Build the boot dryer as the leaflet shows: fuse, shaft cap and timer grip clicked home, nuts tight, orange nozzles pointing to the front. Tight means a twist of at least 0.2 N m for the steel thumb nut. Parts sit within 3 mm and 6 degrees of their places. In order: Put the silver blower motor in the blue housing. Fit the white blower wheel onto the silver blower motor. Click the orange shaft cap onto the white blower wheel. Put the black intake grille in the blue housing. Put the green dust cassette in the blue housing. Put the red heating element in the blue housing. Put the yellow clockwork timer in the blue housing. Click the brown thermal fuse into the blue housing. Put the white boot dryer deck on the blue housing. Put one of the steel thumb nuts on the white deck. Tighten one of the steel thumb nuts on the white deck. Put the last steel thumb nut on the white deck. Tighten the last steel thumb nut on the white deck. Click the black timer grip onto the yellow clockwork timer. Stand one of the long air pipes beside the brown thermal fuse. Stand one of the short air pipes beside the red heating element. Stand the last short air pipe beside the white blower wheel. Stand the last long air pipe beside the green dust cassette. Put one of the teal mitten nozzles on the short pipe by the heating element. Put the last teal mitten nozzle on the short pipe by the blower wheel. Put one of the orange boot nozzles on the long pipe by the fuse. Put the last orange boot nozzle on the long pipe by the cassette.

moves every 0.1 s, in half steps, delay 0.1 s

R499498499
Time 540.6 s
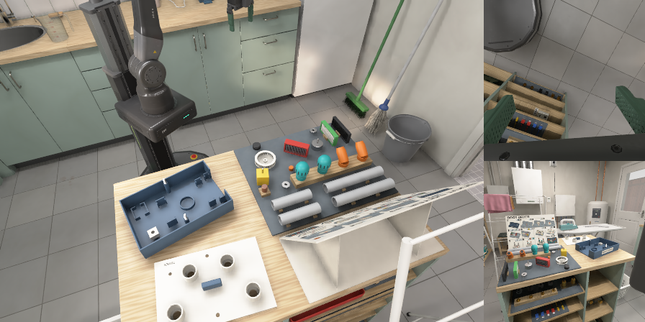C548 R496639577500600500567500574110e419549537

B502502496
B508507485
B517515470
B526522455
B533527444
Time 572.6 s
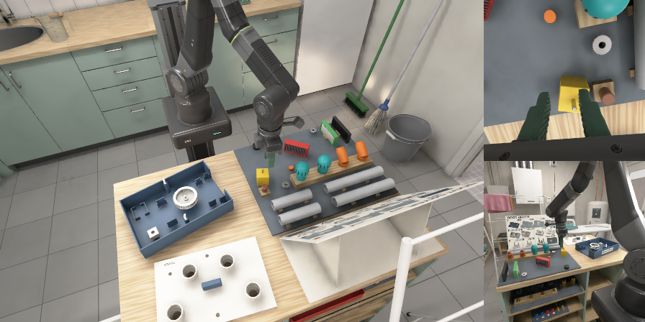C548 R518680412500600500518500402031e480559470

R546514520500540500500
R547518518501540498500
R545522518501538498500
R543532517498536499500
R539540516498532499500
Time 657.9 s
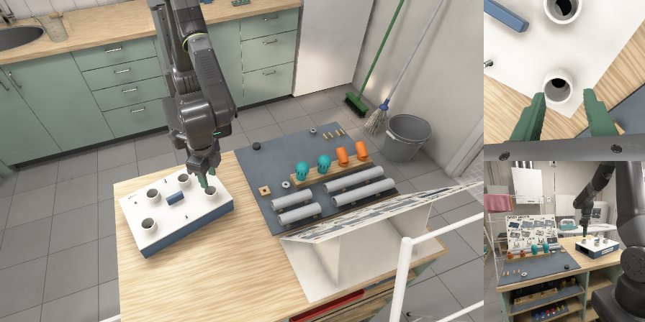C548 R471670387500600500540500592041e460557461

R538504512500538500500
R536506511501538498500
R536506511501538498500
R538506512500538500500
R539506510500538500500
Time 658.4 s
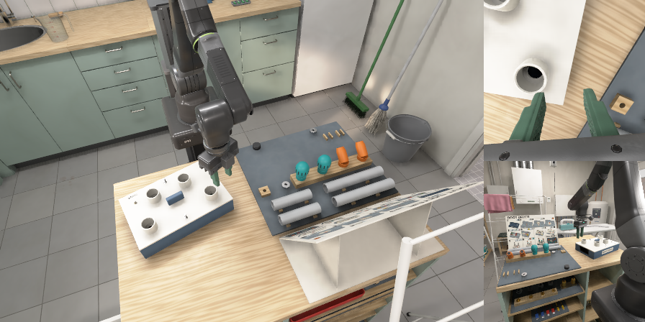C548 R482672389500600500569500572041e464557462

R537506510500538500500
R536506511500538500500
R536506511501538498500
R539504510501538498500
R537504510500540500500
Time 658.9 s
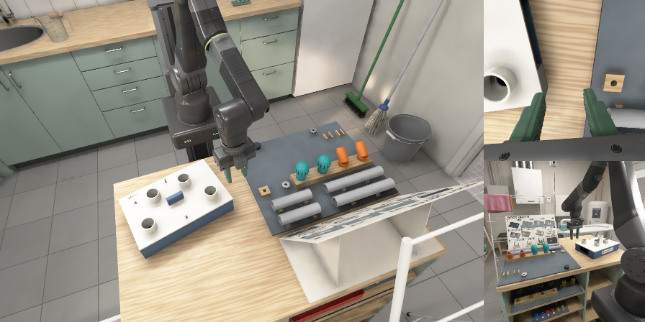C548 R492674392500600500590500543041e469559462

R536506511500538500500
R536506511498538499500
R537506510499538498500
R536506511501538498500
R536506511500538500500
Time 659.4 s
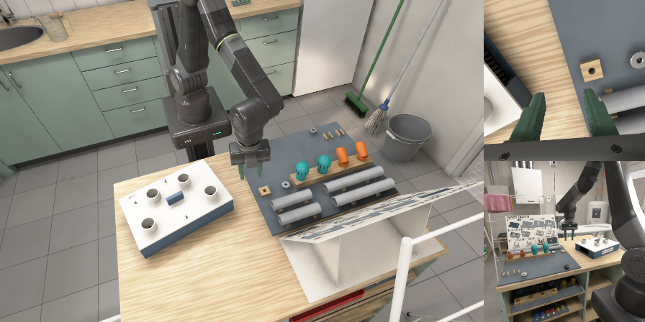C548 R502675394500600500600500508041e474560462

R536506511500538500500
R539508510500538500500
R537510510501538498500
R536512511501538498500
R536512511500538500500
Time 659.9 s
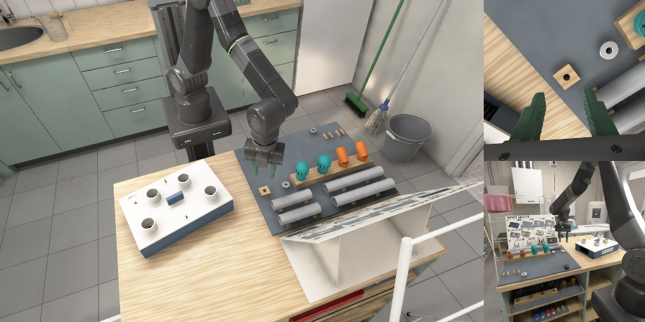C548 R513678396500600500596500472041e480562462

R536514511500538500500
R537516510500538500500
R537520510499538498500
R536526511499538498500
R532534510500536500500
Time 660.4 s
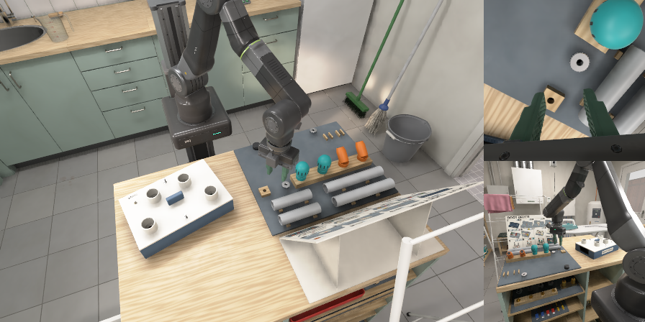C548 R523683399500600500580500440041e486565461

R531540508500532500500
R521542506500522500500
R511538505501512498500
R501522502
hold
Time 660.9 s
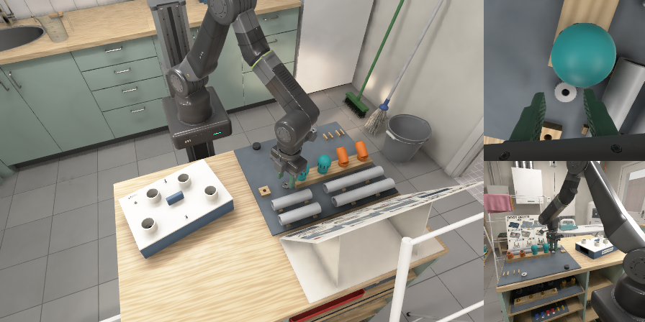C548 R530693401500600500563500422041e493571458

R498498501498500499500
hold
R499498502500500500500
hold
hold
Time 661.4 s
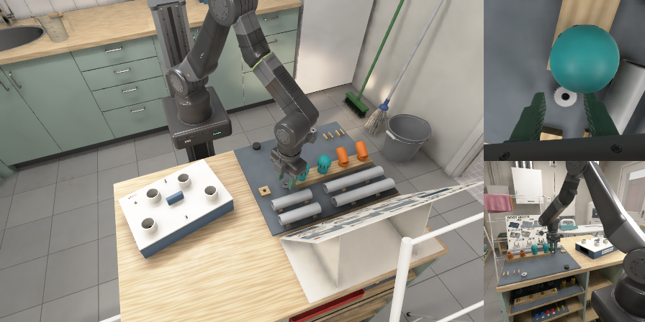C548 R530694401500600500563500422041e494571457

hold
hold
R496498499
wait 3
R498502501
R498506501
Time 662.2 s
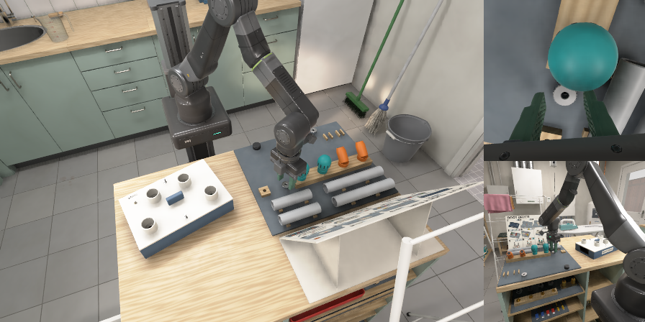C548 R530694400500600500563500422041e494571457

R499508502
R499510502
R500510500
R498510499
R498510501
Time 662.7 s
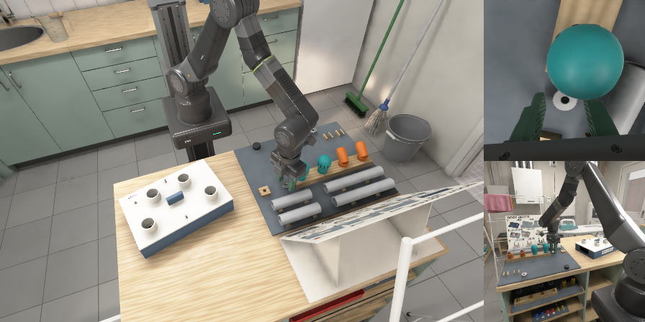C548 R530697401500600500563500422041e495573456

R498510501
R498506501
hold
hold
R499498502500500500471
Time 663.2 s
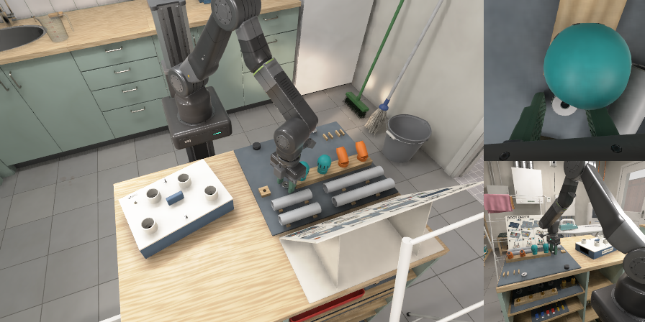C548 R530699400500600500563500422041e496574455

hold
hold
hold
hold
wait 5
R498486499
